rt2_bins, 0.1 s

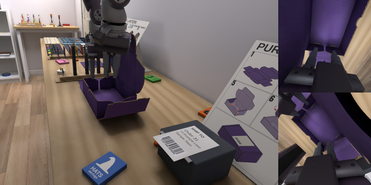R 444 -52 135, 0 17 -98, 86 -50 -9, 18. L 452 115 71, -1 0 -100, -100 -1 1, 47. Base. Camera 267 -589 318, 42 81 -40, 90 -44 6

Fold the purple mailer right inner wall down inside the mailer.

0 128 114 132 128 133 97 255 128 128 128 128 128 128 125 128 128 128
